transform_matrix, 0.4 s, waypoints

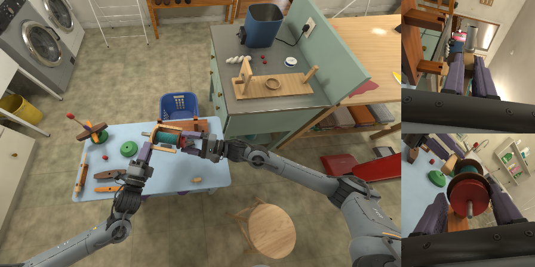R 467 -5 990, 42 91 -3, 50 -20 84, 66. L 482 138 988, 91 -41 2, 0 4 100, 17. Base. Camera 220 -14 1566, 42 -10 -90, -22 -97 0
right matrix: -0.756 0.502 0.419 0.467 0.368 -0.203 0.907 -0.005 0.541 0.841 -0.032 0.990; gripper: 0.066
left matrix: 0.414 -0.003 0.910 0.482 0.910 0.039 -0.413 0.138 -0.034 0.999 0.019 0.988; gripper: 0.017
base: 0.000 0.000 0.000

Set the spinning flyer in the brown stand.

right matrix: -0.767 0.485 0.420 0.466 0.373 -0.196 0.907 -0.008 0.522 0.853 -0.031 0.990
left matrix: 0.414 -0.005 0.910 0.482 0.909 0.041 -0.414 0.138 -0.035 0.999 0.022 0.988; gripper: 0.000
